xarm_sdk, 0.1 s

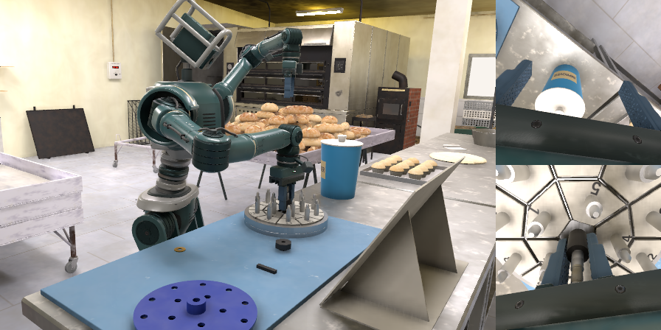R 411 -190 67, 0 1 -100, -50 -87 -1, 23. L 355 218 375, 0 0 -100, 0 100 0, 110. Base. Camera 540 -1359 436, -20 96 -21, 98 21 3
right.set_servo_cartesian([410.6, -190.5, 66.5, -179.5, 0.0, -30.1])
right.set_gripper_position(175)
left.set_servo_cartesian([355.4, 217.7, 374.7, -179.9, 0.1, -179.9])
left.set_gripper_position(850)
base.move(0.0, 0.0, 0.0)

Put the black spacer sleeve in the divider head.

right.set_servo_cartesian([411.9, -191.1, 66.5, -179.9, 0.4, -30.1])
right.set_gripper_position(268)
left.set_servo_cartesian([355.7, 217.5, 374.8, -179.9, 0.0, -179.9])
